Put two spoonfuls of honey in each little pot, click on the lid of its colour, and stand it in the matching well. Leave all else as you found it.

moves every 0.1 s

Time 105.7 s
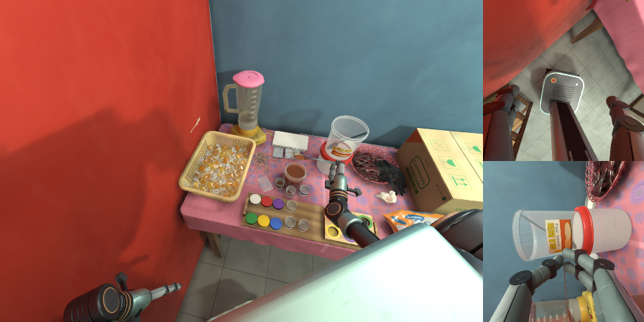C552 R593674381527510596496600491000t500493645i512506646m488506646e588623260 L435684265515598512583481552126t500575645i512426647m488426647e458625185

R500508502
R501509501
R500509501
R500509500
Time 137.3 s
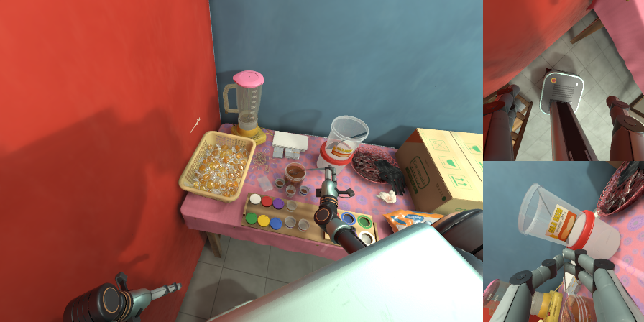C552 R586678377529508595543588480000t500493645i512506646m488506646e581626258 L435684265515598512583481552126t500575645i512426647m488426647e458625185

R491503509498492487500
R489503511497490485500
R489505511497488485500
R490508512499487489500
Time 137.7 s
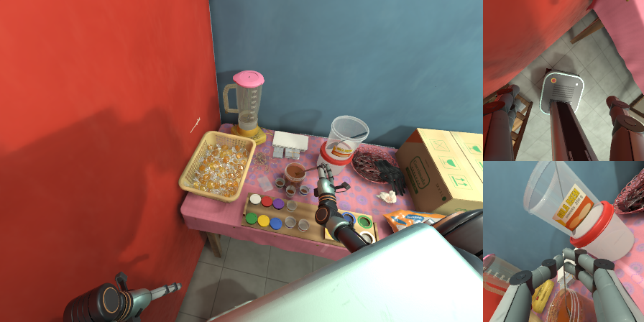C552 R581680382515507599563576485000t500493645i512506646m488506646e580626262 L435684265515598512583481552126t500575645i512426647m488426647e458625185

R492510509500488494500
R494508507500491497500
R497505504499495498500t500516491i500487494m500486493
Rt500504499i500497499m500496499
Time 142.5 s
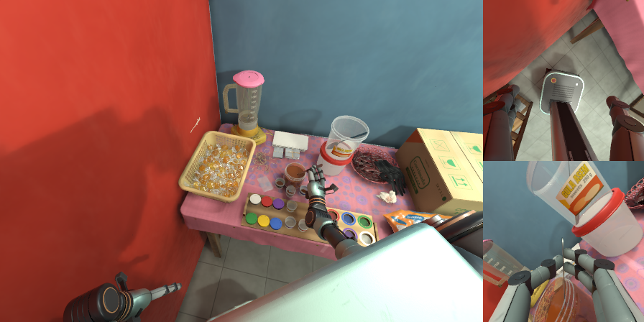C552 R575686384519503598570570485000t500493644i512506646m488505645e569629270 L435684265515598512583481552126t500575645i512426647m488426647e458625185

R499489493496515497500
R499490493496514498500
R500495496498508500500
R500500498500503503500
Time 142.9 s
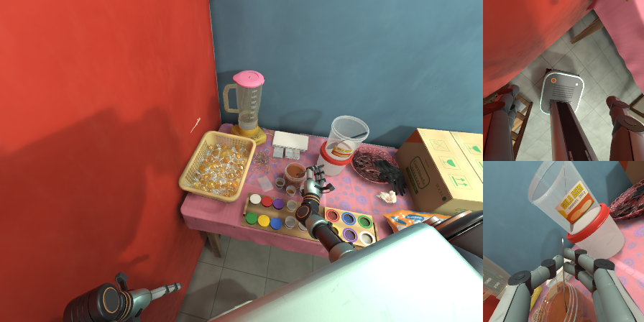C552 R575683382534507594567568471000t500493644i512506646m488505645e568630266 L435684265515598512583481552126t500575645i512426647m488426647e458625185

R507501497503501511500
R515502495506500521500
R521506493509500530500
R523509493511500537500
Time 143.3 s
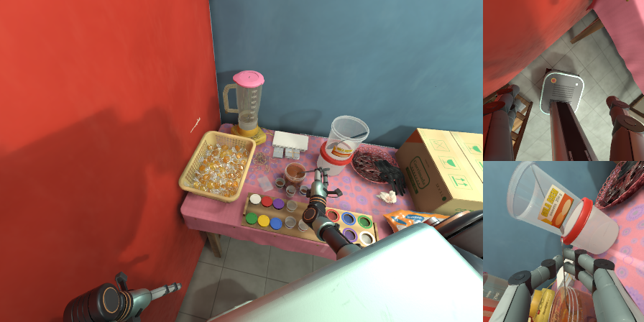C552 R581686380532509594540589478000t500493644i512506646m488506646e571629265 L435684265515598512583481552126t500575645i512426647m488426647e458625185

R518509493510500535500
R512506494509500530500
R507505492507500523500
R504504490504500516500
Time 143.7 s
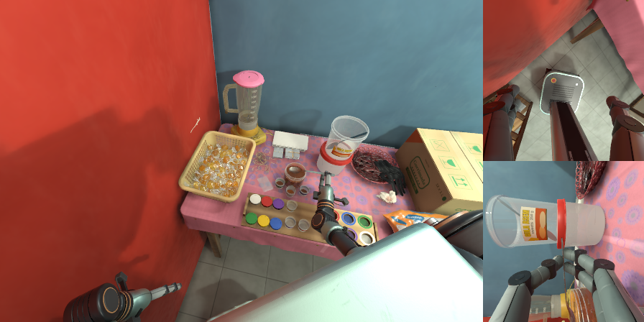C552 R586689377528510596502599489000t500493644i512506646m488506646e575628264 L435684265515598512583481552126t500575645i512426647m488426647e458625185

R502499491502500508500
R501493493t500524486m500481490
R501490495
R501489495
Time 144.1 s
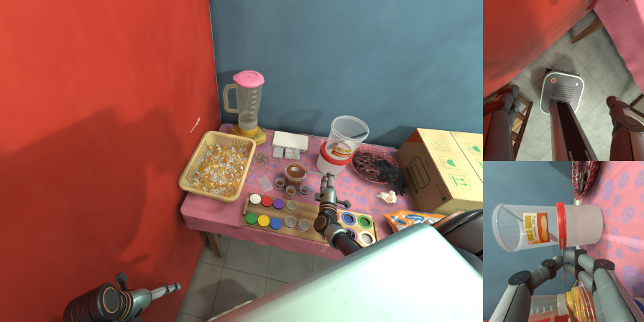C552 R587687375527510596498599490000t500493644i512506646m488506646e577627261 L435684265515598512583481552126t500575645i512426647m488426647e458625185

R501489497
R501489497
R500488498
R500488498
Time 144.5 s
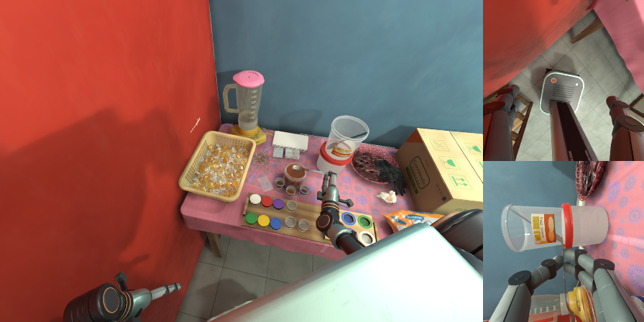C552 R587682374527510596498599490000t500493644i512506646m488506646e581626258 L435684265515598512583481552126t500575645i512426647m488426647e458625185

R500488498
R500489498
R500489499
R500489501
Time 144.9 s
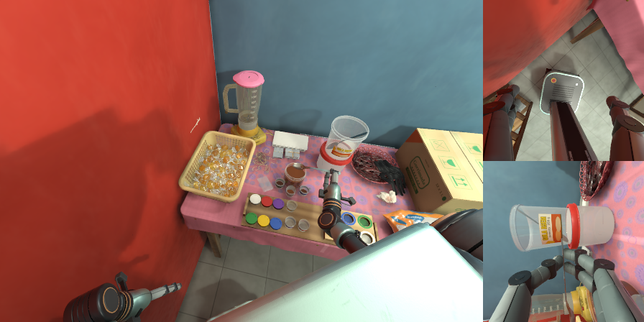C552 R587678374527510596498599490000t500493644i512506646m488506646e584625255 L435684265515598512583481552126t500575645i512426647m488426647e458625185

R501489501
R500489501
R500489502
R500489503
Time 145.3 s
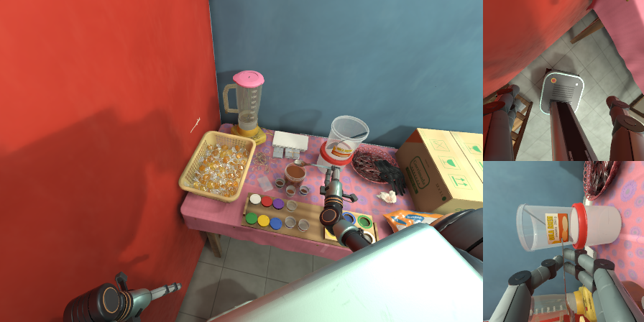C552 R587674375527510596498599490000t500493644i512506646m488506646e586624255 L435684265515598512583481552126t500575645i512426647m488426647e458625185

R501490503
R500491504
R500492506
R499494508
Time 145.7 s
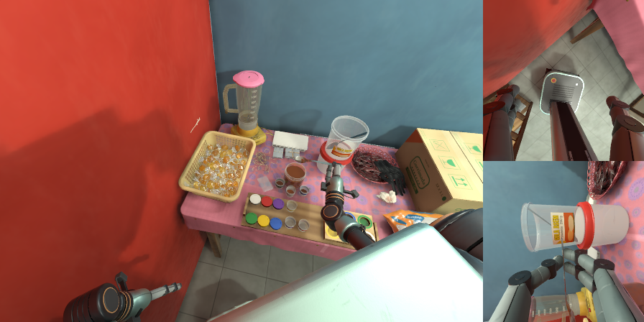C552 R588671377527510596498600490000t500493644i512506646m488506646e588623255 L435684265515598512583481552126t500575645i512426647m488426647e458625185

R499497508
R499501508
R499504507
R499507506
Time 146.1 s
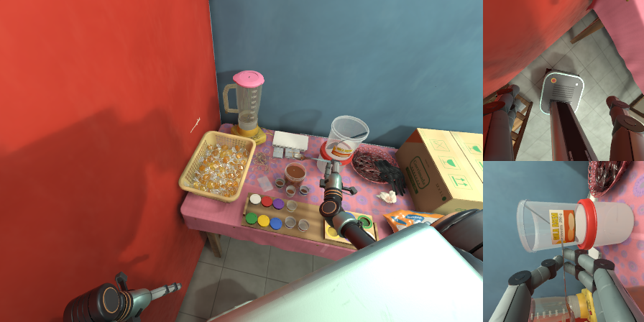C552 R588672381527510596498600490000t500493644i512506646m488506646e586624258 L435684265515598512583481552126t500575645i512426647m488426647e458625185

R499508505
R499508503
R499508502
R499508501
